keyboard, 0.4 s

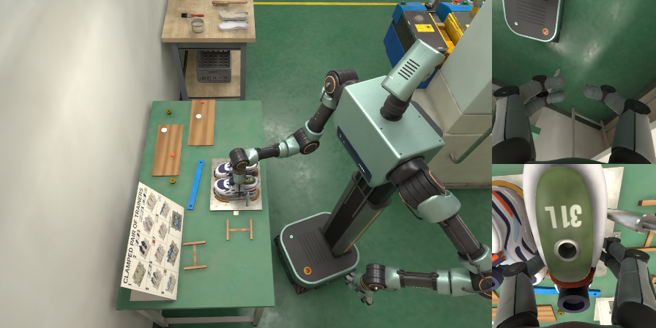R -5 1371 762, 1 100 0, 2 0 -100, 54, tips 0 -34 145, 12 36 147, -12 38 147. L 468 1371 285, 0 100 0, 52 1 -85, 25, tips 0 22 129, 12 -20 130, -12 -20 131. Base. Camera 2323, 2 84 54, 100 -2 0

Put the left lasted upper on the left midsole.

R> f12 x15 L> x1
